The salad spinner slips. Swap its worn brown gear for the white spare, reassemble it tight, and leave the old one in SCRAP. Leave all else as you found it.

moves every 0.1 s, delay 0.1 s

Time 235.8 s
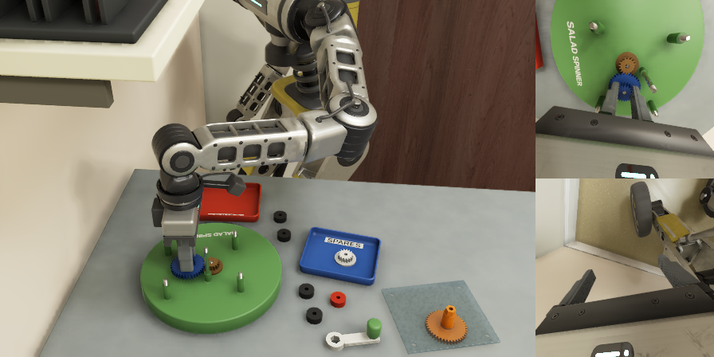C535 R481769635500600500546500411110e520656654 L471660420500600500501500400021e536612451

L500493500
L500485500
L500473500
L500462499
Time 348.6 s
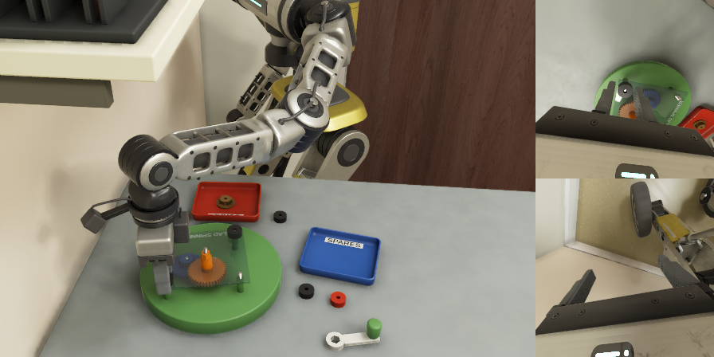C535 R481769635500600500546500411110e520656654 L465655404500600500477500597033e516612453

hold
hold
L500500500500500500467
hold
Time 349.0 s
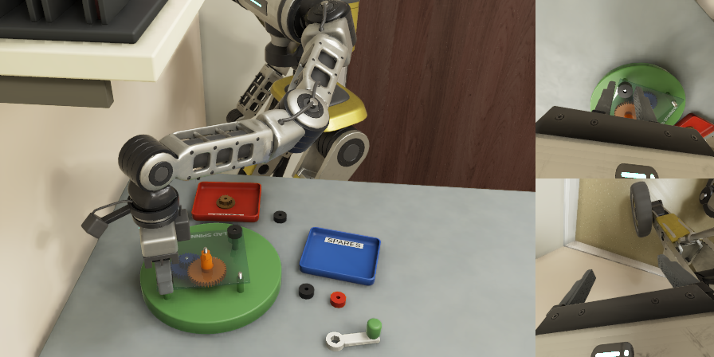C535 R481769635500600500546500411110e520656654 L465655404500600500476500597024e516612453

L500500500
hold
L500500500500502500500
L500500500500520500500
L500500500500543500500
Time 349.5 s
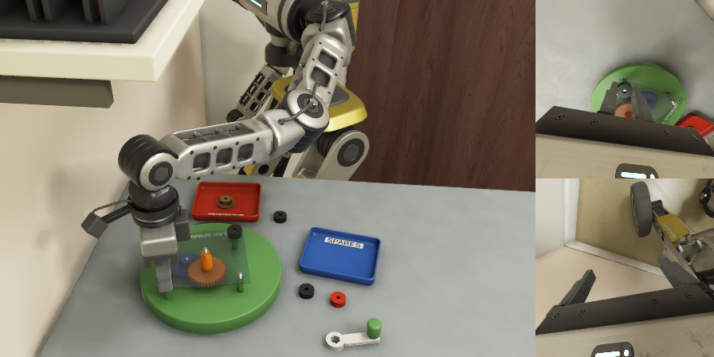C535 R481769635500600500546500411110e520656654 L465655404500600500498500600024e516611453

L500500500500554500500
L500500500500557500500
L500500500500558500500
L500500500500558500500
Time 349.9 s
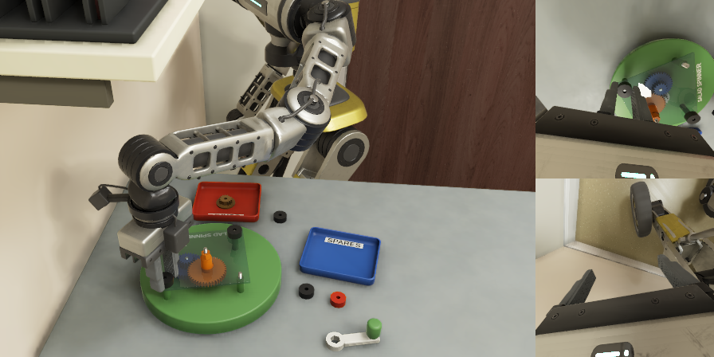C535 R481769635500600500546500411110e520656654 L465655404500600500567500574024e517610453

L500500500500557500500
L500500500500557500500
L500500500500558500500
L500500500500558500500
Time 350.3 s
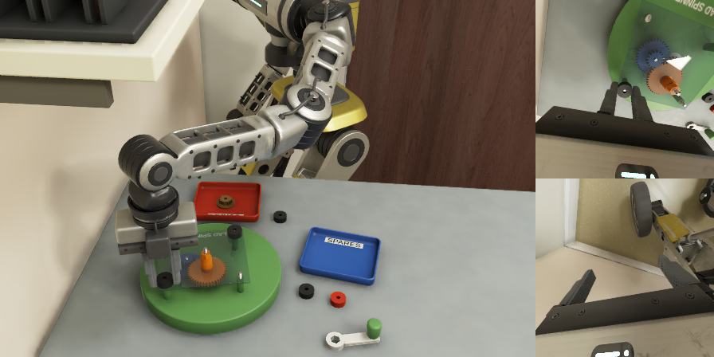C535 R481769635500600500546500411110e520656654 L465655404500600500600500497024e517609453

L500500500500558500500
L500500500500558500500
L499500500500557500500
L499500500500557500500
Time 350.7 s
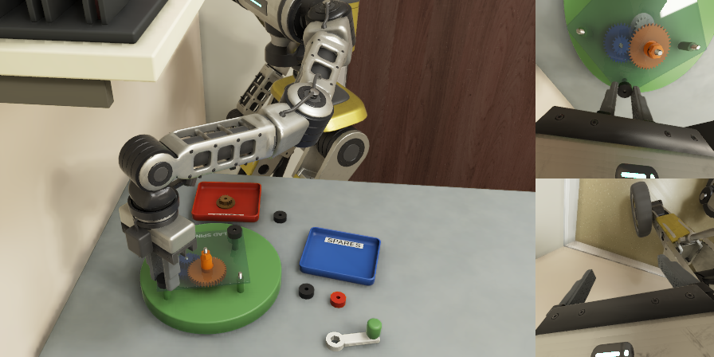C535 R481769635500600500546500411110e520656654 L465655404500600500562500422024e518608452

L499500500500558500500
L499500500500558500500
L499501500500555500500
L499501500500550500500
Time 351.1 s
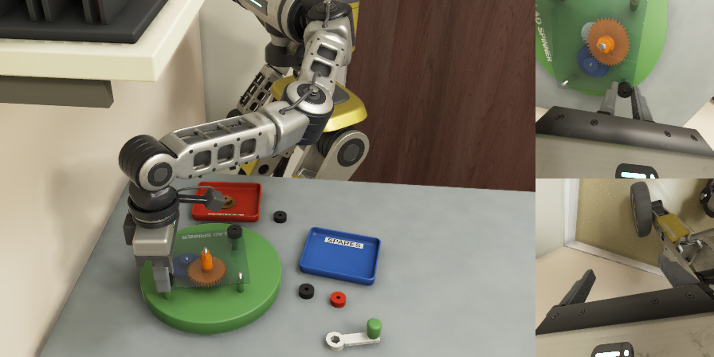C535 R481769635500600500546500411110e520656654 L465655404500600500481500402024e518607452

L499502500500546500500
L499502500500542500500
L499503501500537500500
L499503501500534500500
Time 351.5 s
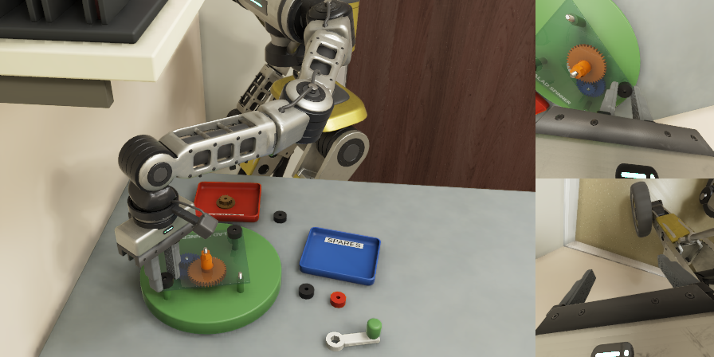C535 R481769635500600500546500411110e520656654 L465655404500600500427500432024e518607452

L499503501500530500500
L500503500500526500500
L500503500500518500500
hold
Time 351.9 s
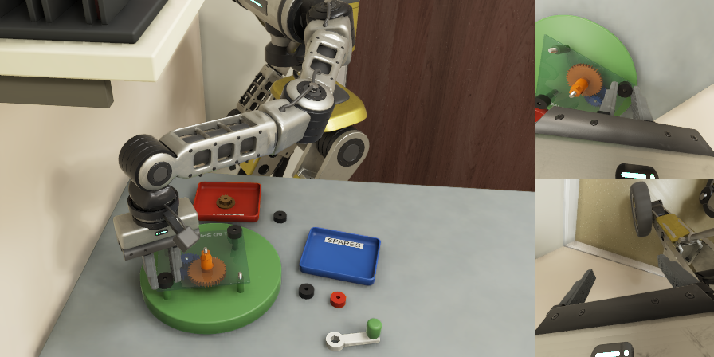C535 R481769635500600500546500411110e520656654 L465655404500600500408500462024e518606452

hold
L500500500500500500500
hold
hold
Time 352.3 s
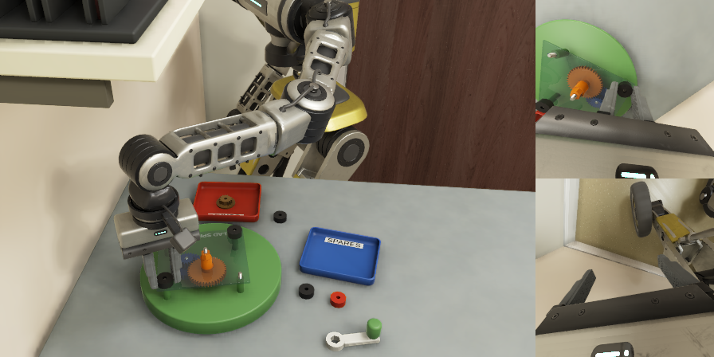C535 R481769635500600500546500411110e520656654 L465655404500600500407500462024e519606452

hold
L500500500500500500513
hold
hold
hold
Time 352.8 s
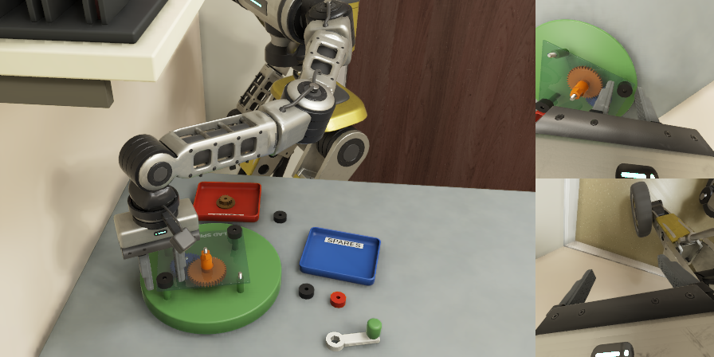C535 R481769635500600500546500411110e520656654 L465655404500600500407500462037e519606452

hold
L500497500500501500500
L500491500
L502481500500491500500
L505470501500476500500
L518472503500465500500
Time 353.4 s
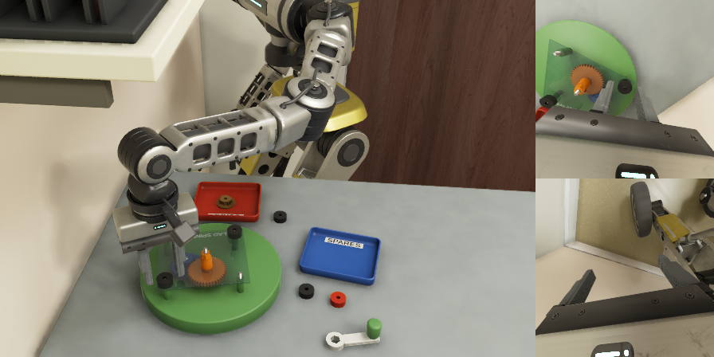C535 R481769635500600500546500411110e520656654 L465649405500600500412500453037e519603452

L535483505500458500500
L548494506501455500500
L553498508501455500500
L554500509500455500500
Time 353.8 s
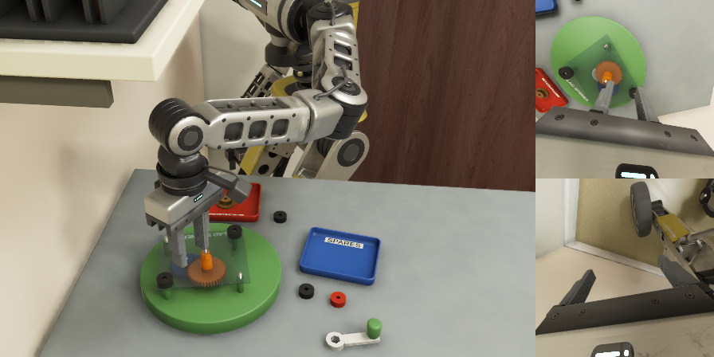C535 R481769635500600500546500411110e520656654 L481642407500600500456500410037e540603450

L554500508500455500500
L554500508501455500500
L553501508501454500500
L547508507501454500500
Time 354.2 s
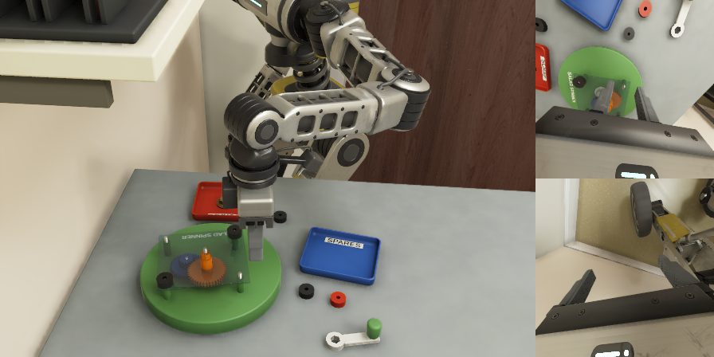C535 R481769635500600500546500411110e520656654 L508642411500600500532500405037e564598455

L538518506500454500500
L525529504500456500500
L512536502500460500500
L504533500500469500500
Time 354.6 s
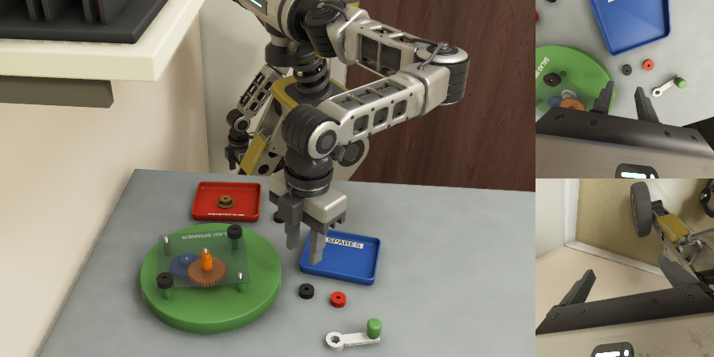C535 R481769635500600500546500411110e520656654 L520652413500600500579500439037e574593461

L501524500500479500500
L500513500500489500500
L500505500500496500500
hold
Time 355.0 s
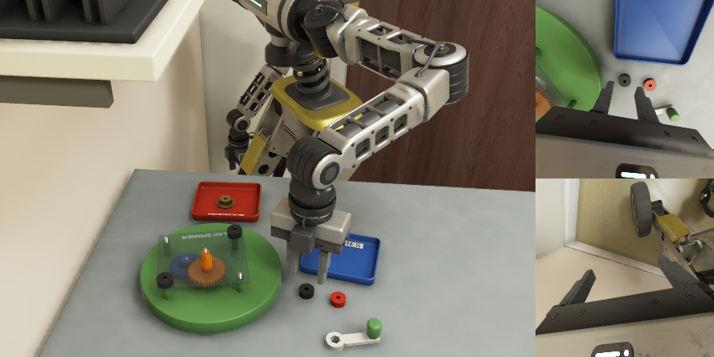C535 R481769635500600500546500411110e520656654 L520661413500600500593500463037e573593460

hold
L500503500
L500508500
L500515501
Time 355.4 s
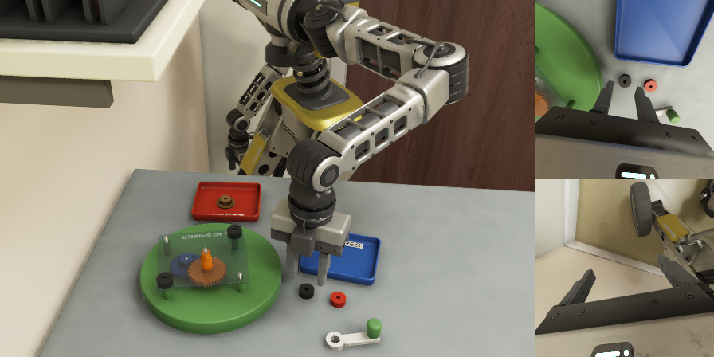C535 R481769635500600500546500411110e520656654 L520663413500600500593500463037e573593460

L500519501
L500516501
L500511500
L500505500
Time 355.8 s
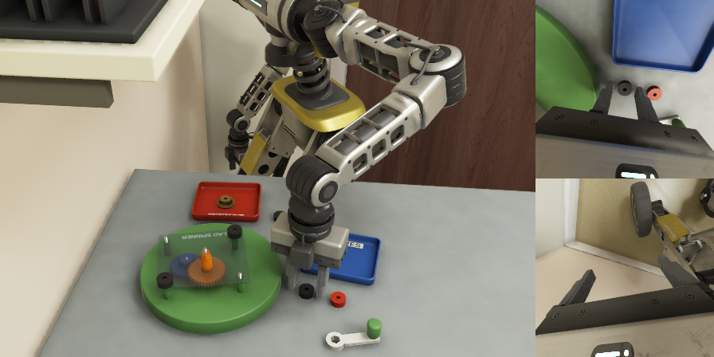C535 R481769635500600500546500411110e520656654 L520669413500600500593500463037e572594459

hold
hold
L500500500500500500463
hold
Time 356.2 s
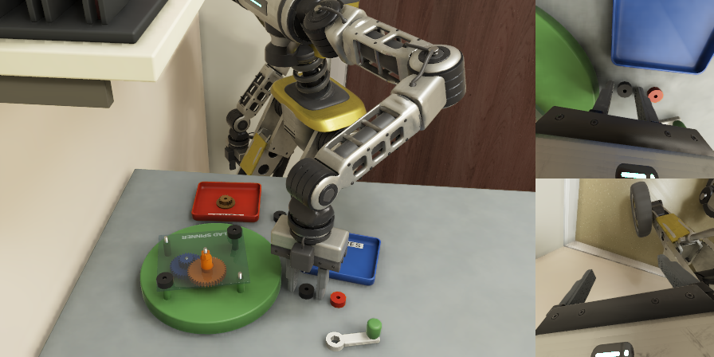C535 R481769635500600500546500411110e520656654 L520670413500600500593500463024e572594459

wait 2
L500499500
L500494500500499500500
L500486500500496500500
L500478500500484500500
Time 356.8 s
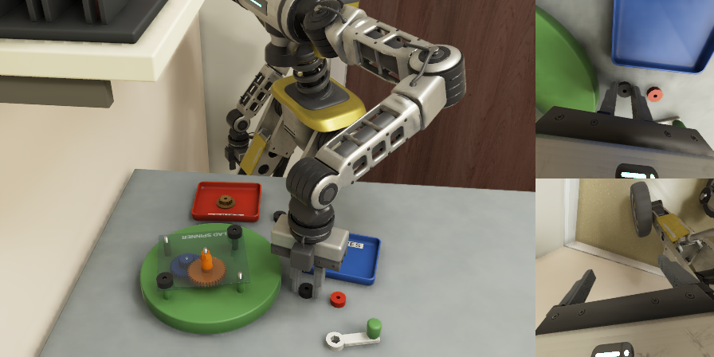C535 R481769635500600500546500411110e520656654 L520668413500600500593500464024e572594460

L500471500500470500500e506500503
L499465500500461500500
L498463500500456500500
L495466499501454500500
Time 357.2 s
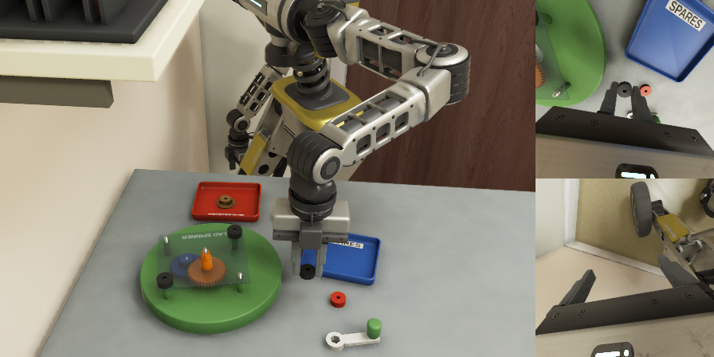C535 R481769635500600500546500411110e520656654 L520654413500600500599500511024e574593461

L489471498501453500500
L481479496500453499500
L474487495500454499500
L467494494500454500500
